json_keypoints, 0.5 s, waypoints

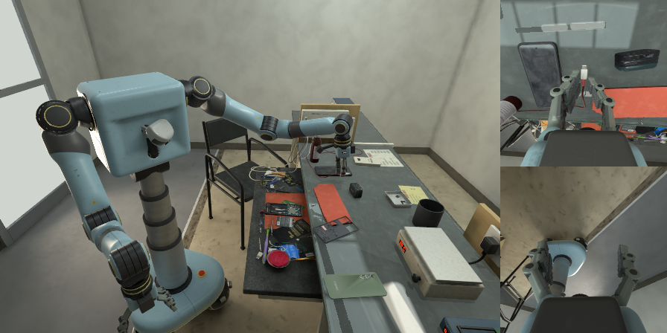R 513 -241 34, -1 0 -100, 0 -100 0, 104. L 499 640 124, 7 15 -99, 69 -72 -6, 11. Camera 1007 -306 732, -66 56 -49, 65 76 -1
{"right": {"points": [515.0, -240.7, 153.6, 513.3, -179.0, 33.5, 513.2, -303.0, 33.7]}, "left": {"points": [489.9, 622.0, 242.8, 509.3, 628.5, 123.5, 487.8, 650.8, 125.3]}}

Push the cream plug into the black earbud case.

{"right": {"points": [513.1, -241.3, 153.9, 513.2, -179.3, 33.9, 513.2, -303.3, 33.9]}, "left": {"points": [493.4, 588.7, 251.3, 520.7, 624.1, 139.5, 516.7, 642.9, 146.4]}}
